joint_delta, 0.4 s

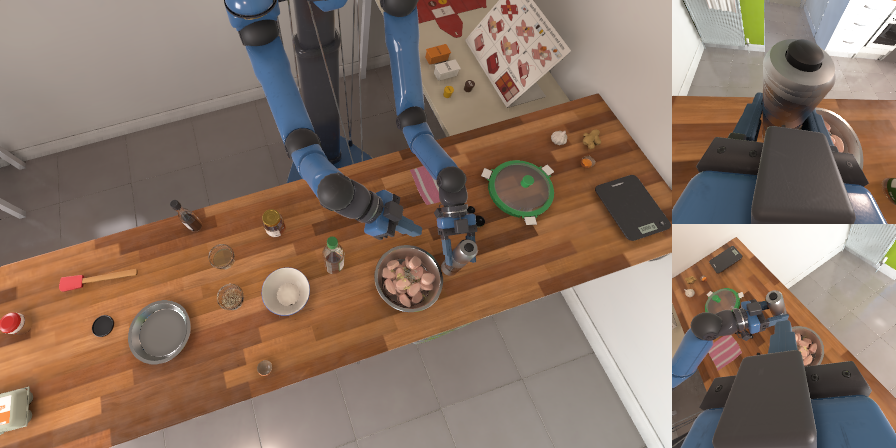R joints -3 69 64 44 -94 -37, 778 -21 404, 40 71 -57, 87 -49 -1, 0. L joints -5 40 78 6 -53 -6, 836 133 199, 89 -16 -43, -18 -98 0, 55. Torso joints 672. Base. Camera 1026 -277 1214, -37 10 -92, 31 95 -2

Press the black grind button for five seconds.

R474476449483569464501 L411491529433485563490 B500500500
